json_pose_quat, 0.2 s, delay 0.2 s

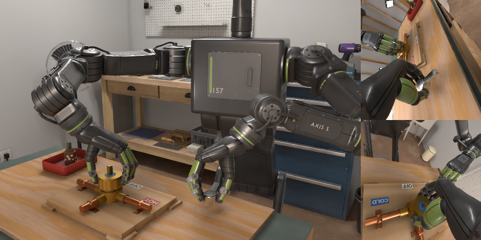R 509 -171 80, 1 -1 -100, -62 79 -1, 48, tips 16 15 124, 22 77 126, 4 79 125, -13 73 122, -28 74 109. L 453 51 52, 33 3 -94, -10 100 0, 25, tips 16 -28 124, 21 -69 125, 4 -67 126, -12 -63 122, -28 -65 109. Base. Camera 1094 258 405, -89 -39 -26, -40 92 -1
{"right": {"position": [0.509, -0.171, 0.080], "rotation": [0.002, -0.327, 0.945, -0.006], "gripper": 0.048, "thumb": [0.016, 0.015, 0.124], "index": [0.022, 0.077, 0.126], "middle": [0.004, 0.079, 0.125], "ring": [-0.013, 0.073, 0.122], "little": [-0.028, 0.074, 0.109]}, "left": {"position": [0.453, 0.051, 0.052], "rotation": [0.168, -0.047, 0.985, 0.008], "gripper": 0.025, "thumb": [0.016, -0.028, 0.124], "index": [0.021, -0.069, 0.125], "middle": [0.004, -0.067, 0.126], "ring": [-0.012, -0.063, 0.122], "little": [-0.028, -0.065, 0.109]}, "base": [0.000, 0.000, 0.000]}

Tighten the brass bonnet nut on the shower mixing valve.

{"right": {"position": [0.509, -0.169, 0.079], "rotation": [0.005, 0.076, 0.997, -0.005], "gripper": 0.033, "thumb": [0.017, 0.046, 0.116], "index": [0.020, 0.059, 0.122], "middle": [0.004, 0.067, 0.123], "ring": [-0.012, 0.068, 0.121]}, "left": {"position": [0.454, 0.051, 0.052], "gripper": 0.010, "thumb": [0.018, -0.045, 0.119], "index": [0.020, -0.055, 0.121], "middle": [0.005, -0.063, 0.124]}}
